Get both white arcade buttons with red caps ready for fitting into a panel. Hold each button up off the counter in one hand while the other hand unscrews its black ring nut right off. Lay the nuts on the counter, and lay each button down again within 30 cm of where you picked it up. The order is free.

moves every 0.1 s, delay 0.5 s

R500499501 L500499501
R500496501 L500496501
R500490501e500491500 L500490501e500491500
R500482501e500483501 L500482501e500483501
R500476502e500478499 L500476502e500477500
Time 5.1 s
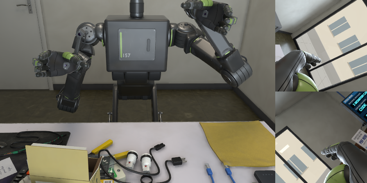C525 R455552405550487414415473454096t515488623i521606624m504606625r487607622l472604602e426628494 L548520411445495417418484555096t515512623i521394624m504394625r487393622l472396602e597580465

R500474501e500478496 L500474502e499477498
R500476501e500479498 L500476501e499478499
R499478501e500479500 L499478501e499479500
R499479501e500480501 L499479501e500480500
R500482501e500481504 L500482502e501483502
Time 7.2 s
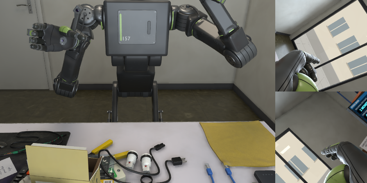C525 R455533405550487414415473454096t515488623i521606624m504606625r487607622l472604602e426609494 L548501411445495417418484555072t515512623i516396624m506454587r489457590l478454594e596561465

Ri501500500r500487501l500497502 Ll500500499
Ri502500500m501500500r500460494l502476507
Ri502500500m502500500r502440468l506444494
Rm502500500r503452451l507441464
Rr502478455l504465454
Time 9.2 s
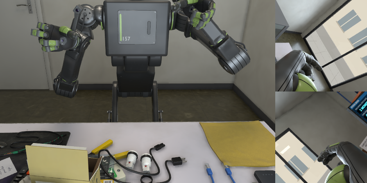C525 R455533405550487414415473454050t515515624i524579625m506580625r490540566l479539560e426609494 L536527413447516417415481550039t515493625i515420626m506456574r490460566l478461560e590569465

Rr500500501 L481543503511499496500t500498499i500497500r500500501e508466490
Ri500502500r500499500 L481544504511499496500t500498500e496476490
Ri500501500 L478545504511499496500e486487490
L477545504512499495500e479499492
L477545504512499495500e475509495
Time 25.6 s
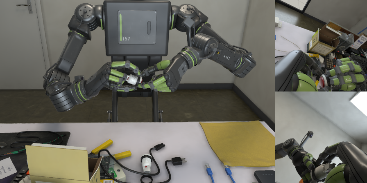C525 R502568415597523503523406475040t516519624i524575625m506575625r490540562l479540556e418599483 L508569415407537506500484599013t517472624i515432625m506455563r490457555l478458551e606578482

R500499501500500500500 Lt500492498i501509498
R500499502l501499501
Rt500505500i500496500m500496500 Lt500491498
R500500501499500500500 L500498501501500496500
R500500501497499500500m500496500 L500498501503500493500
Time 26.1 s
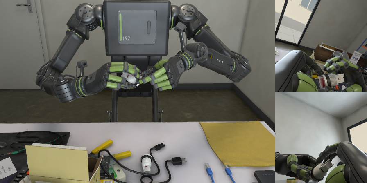C525 R502568415597522503521417449042t515518624i524576625m506575625r490540566l478540559e411597486 L508569415408537490494510599013t516472624i516432625m506455563r490457555l478458551e606584487

R500500501493498500500t500503500i500497500m500496500 L500498500507502495500
R500499501487497500500t500503500i500497500 L500499499513503498500
R500499501476495500500t499503500i500496500m500497500 L500501497523505500500
R500499502467493499500t499500500i499501500m500501500 L500501496532508500500
R500499502466492499500t500509498i499498500m500497499r500500498l500501499 L500500497534508500500t500489497i501511497m500500501
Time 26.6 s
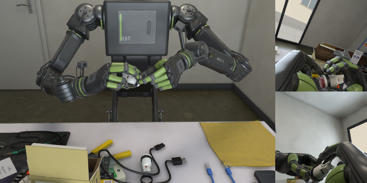C525 R502569415597522504521416451034t515523624i524572625m506572625r490540566l479539560e412597486 L508569415410542491494508599014t516473624i515432625m506455562r490457555l478458551e606582485

R500499501471493499500t501519495i499493499m500492498r500500497l500500497 L499499499529507500500
R500499501483496499500t502524492i499490497m500489496r500500497l501500497 L499499501517504500500t500490498i501509498
R500498502494498500500t500520494r500500497l501500497 L499499502t501490498
Ri499491498m500488496r500500497 Lt503488497i502512497
Rt498518495m500489496r500500497l500500498 Lt504484496i503514496
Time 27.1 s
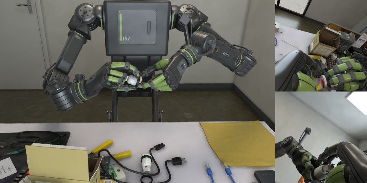C525 R501569416597522503523403496029t516525624i523569625m506569625r490540566l479539560e422598479 L508569415410539520505463593014t516473624i515432625m506455562r490457555l478458551e604572476

Rt499513496i499494499m500492497 Lt504481495i503518495
R501499500501500500500t500505499i500498499m500497499r500500501l501500500 L499499500499500500500t504478494i502520494
R501499501503501500500t500499500i500502500m500501500l500500501 L499499501497500500500t505476492i503522492
R501499501507502500500t500497500i500504500m500504500 L499499502493499500500
R501499501513503501500t500496500i500505500m500506500 L499498503487497500500i503522493e509502508
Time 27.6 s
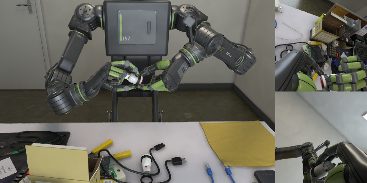C525 R501569416597522504522403512023t517528624i523566625m506567625r490540561l479539555e424596476 L508569415411535529508450586014t514473624i516433625m506455563r490457555l478458551e602571473

R501499501524505501500t499494500i500507500m500507500r500500502l500500502 L500498504476494500500
R500498501533508501500t498494500e481507521 L500498505466492500500
R499498501534509501500i500502500r500500502 L499497506465492500500
R499498501529507500500i500500501r500500502l500500502 L499497506471493500500
R499500500517504500500i500500501r500500502 L500498503483496500500t502478493i504523492
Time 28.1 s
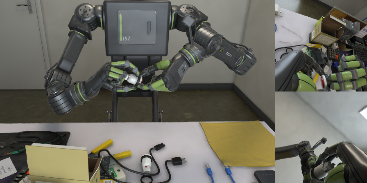C525 R502569415597523504523403500031t517524624i524570625m506571625r490540562l479539556e422597478 L508569415411538523506460591013t516472624i517433625m506455563r490457555l478458551e604571475

L500499501
Lt500485496i502516495m500500499
Lt499492498i500509497
Rt499504501i500495500m500496501 L500498501500500499500t500492498
R500498502499500500500 L500498501501499496500t501491498i501509498
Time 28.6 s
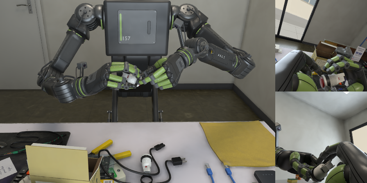C525 R501569416597522504521417448042t516518624i524575625m506575625r490540565l478539559e411597486 L508569416410543490494511599013t516472624i515432625m506455563r490457555l478458551e607580485

R500499502497500500500t500505500i500494500m500495500 L500498501503499493500
R500500501493498499500t500506500i500496500m500495500 L499499500507501495500
R500500501487497499500t500507499i500497499m500497499 L499499499513503498500
R500499501475494500500t501515496i499493498m500493497r500501498l501500498 L500500497525506500500
R500499501466492500500t502523493i499490497m500490496r500500497 L501501496534508500500
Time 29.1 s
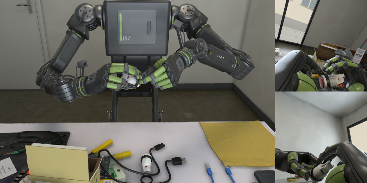C525 R502569415597523503521417449036t515521625i524571626m506573626r490540566l478539559e411597486 L508569415412545489494511599014t515473624i515432625m506455562r490457555l478458551e607580484

R500498501465492499500t501520494l501501497 L500501496535508500500t500489497i502511497m500500501
R500498502470493499500r500500497 L500500498530507501500t499491498i501509498
R499498502482496499500t500518495r500500497l500500498 L500499501517505500500i501509498
Rt500517495m499492497r500500497l500500498 Lt501490498
R501498502499499500500t500513497i499493499m499494498r500500497l500500498 L498499502501500500500t503488497i502512497
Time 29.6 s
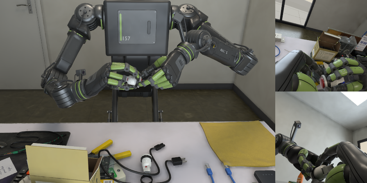C525 R502569416597523503523404483026t516526624i524567625m506568625r490541564l479539558e420598481 L508569415413548514502475597014t516473624i515432625m506455562r490457555l478458551e605571476

Rt499511497i499494499l500501498 Lt503487497
Rt499510497i499495499m500495498r499501498l500501498 Lt504485496i502515496
Rt499507498i500497499m500497499r500501499 Lt504481494i502518494
R501499501501500500500t500503500i500499500m500499500r500500501l500499500 L499499502499500500500t504478493i502521493
R501499501503501500500t500499500i500501500m500501500l500499501 L499499502497499500500t505477492i503522492
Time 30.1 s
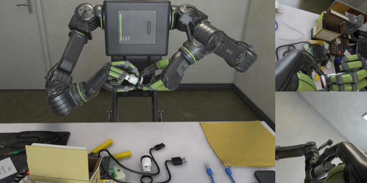C525 R501569416597522503522403513023t516528624i524566625m506567625r491540559l479540554e424596476 L508569415415540533509449585014t514473624i515432625m506455563r490457555l478458551e601567471

R501499501507502501500t500498500i500503500m500503500 L499499502492498500500
R501499501513503501500t500496500i500505500m500506500 L499498503486497500500
R500499500525506501500t499494500i500509500m500507500r500500502l501499502 L499498504475494499500
R500498500535508501500i500507500r500498503l501498503e480508522 L500498505465492499500t501478493
R499498501535509500500i500503500r500498503l500500505 L500497507464492500500
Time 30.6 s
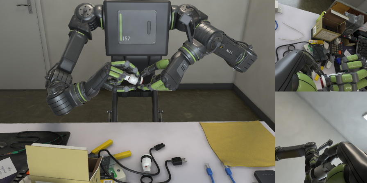C525 R501569416597522504522403511026t516525624i524566625m506567625r490541559l478540553e424596476 L508569415414541532508450586013t514472624i515433625m506455563r490457555l478458551e601568471

R499499501530508500500r500500502 L500497507469493500500
R500499501518504500500r500500502l500501503 L499497504482496500500
R500499500
Rr500500502 L500499499499500501500t500485496i502515496m500500499
Lt499492498i501508498
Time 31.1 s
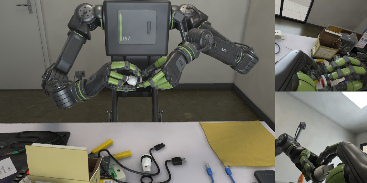C525 R502569416597522504522410462041t515519624i524575625m506575625r491539562l479538557e416599485 L508569415414551499497497600013t516472624i515433625m506455563r490457555l478458551e607574480

Rr500501501
R500499502r500501501 L500499502t501491498
hold
hold
hold
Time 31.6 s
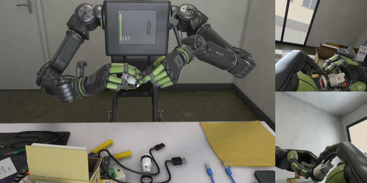C525 R502569415597522504521418447041t515518624i524575625m506575625r491539565l479539559e411597486 L508569415414549488494513599014t515473624i515433625m506455562r490457555l478458551e607578483

hold
hold
hold
hold
hold
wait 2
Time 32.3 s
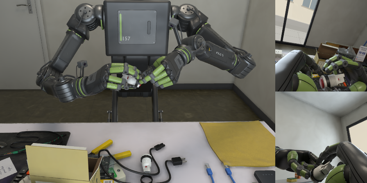C525 R502569415597522504521418447041t515518624i524575625m506575625r491540566l479539559e411597486 L508569415414549488494513599014t515473624i515433625m506455562r490457555l478458551e607578483

hold
R500499501499500500500 L500498500501500497500
R500499501497500500500 L500498500504500495500
R500499501492498500500 L499498499509501495500
R500499501487497500500 L499498498513503496500
R501499501485497500500 L499498499514504498500t500490498i502510498m500500501
R502499501486497500500 L500499499513503499500t500491498i502508498
R502498502488497499500 L500499500511502500500
R501499502490497500500 L500499500510502500500
R501500501494498500500 L500498500507502500500t501491498
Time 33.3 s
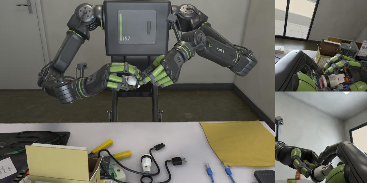C525 R502569415597522503522412458041t515518624i524575625m506575625r491540566l479539559e414598485 L507569415417556497496500600014t515473624i515433625m506455562r490457555l478458551e606573478

R500499501496499500500 L500498500504501500500
hold
hold
hold
Rt500505500i500496500m500496500
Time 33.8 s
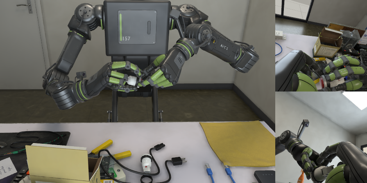C525 R502569415597522504523405477041t515518624i524575625m506575625r491540566l479539559e419599482 L507569415417555512501480598014t514473624i516432625m506455563r490457555l478458551e604569474

hold
Rt500505500i500496500m500496500
Rt500504500i500496500m501496500
R500499501t500504500
Rt500499500i500496501m500496501
Ri500496501m500501501 Lt502491498
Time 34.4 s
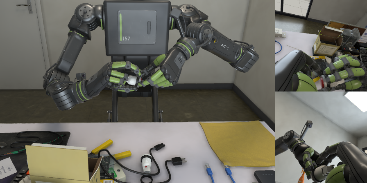C525 R502569416597523504523405479035t515522624i524572625m506572625r491540566l479539559e420599482 L507569415417555513501479598014t514473624i516432625m506455563r490457555l478458551e604569474

Ri500495500m500501500
Ri500495500 Lt502490498i500509498
Rt500507499i500496499m500495499
Rt501512498i499495498m500493498r500500497l500500497
Ri499495498l501500497
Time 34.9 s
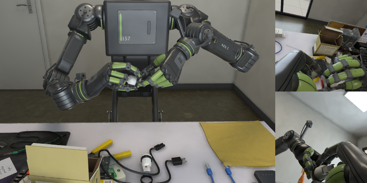C525 R502569416597522503523405479030t515522625i524566626m506568626r491540566l479539559e420599482 L507569415417555513501479598014t514473624i516432625m506455563r490457555l478458551e604569474

Rt501512498i499493498m499495499r500500497
Rt501514497i499492498m499494498r500500497l501501498
Rt501516496i499491498m500493498l500500498
Rr499500497l500500498
Rr499500497l500500498
